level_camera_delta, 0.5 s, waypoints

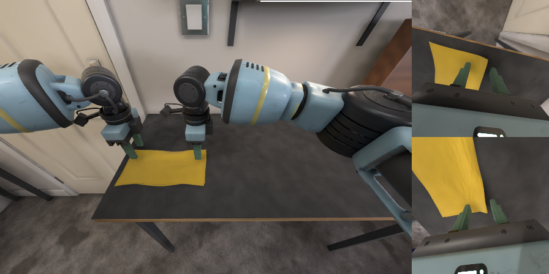R -24 333 296, 1 100 0, 1 0 100, 44. L -226 333 299, 2 100 0, -1 0 100, 44. Base. Head 0 43. Camera 362, 0 68 73, 100 0 0

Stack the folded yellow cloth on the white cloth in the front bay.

R500498500500499500500 L501498500500500501500 B500500500 E500500
